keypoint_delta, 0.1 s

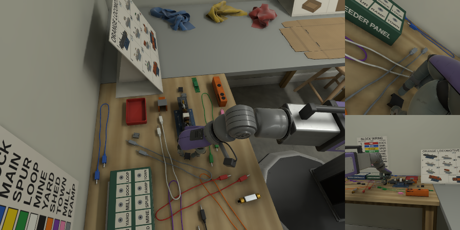R 54 605 252, 0 100 0, -99 0 13, 3, tips 14 32 121, 16 67 123, 7 32 70, -8 29 65, -17 31 57. Base. Camera 625, 0 83 56, 100 0 0

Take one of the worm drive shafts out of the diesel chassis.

R501466499505500500493500502t500495501i499503500m499502511r499499506l500500508
